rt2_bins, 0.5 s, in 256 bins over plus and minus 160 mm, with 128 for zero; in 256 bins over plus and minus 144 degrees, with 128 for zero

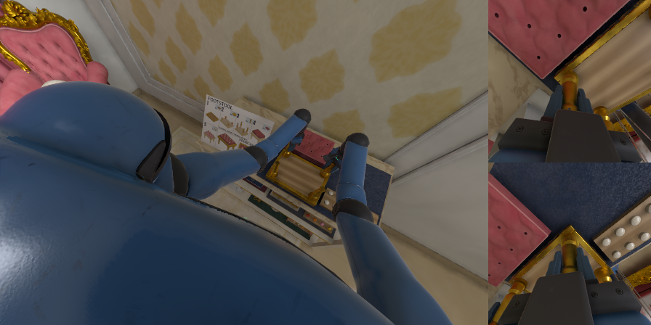R 656 -115 132, 0 0 -100, -53 -85 0, 28. L 656 121 131, 1 0 -100, -78 -63 0, 28. Base. Camera 86 36 881, 40 28 -87, 57 -82 0

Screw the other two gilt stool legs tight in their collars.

0 128 128 128 128 128 71 255 128 128 128 128 128 71 254 128 128 128
